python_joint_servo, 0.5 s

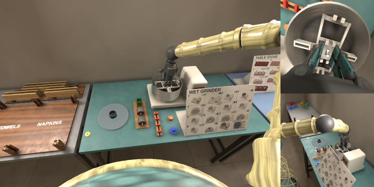R joints 116 40 42 96 -70 -59 -48, 792 -282 1008, 0 1 -100, 100 0 0, 28. Torso joints 764. Base. Camera 130 -10 1613, 69 -8 -72, -12 -99 0
arm.servo_j([2.031, 0.697, 0.733, 1.667, -1.221, -1.035, -0.843])
arm.gripper.move(0.028)
torso.move(0.764)
base.move(0.000, 0.000, 0.000)

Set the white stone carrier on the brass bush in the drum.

arm.servo_j([1.983, 0.687, 0.726, 1.655, -1.250, -0.993, -0.831])
arm.gripper.move(0.020)
torso.move(0.765)
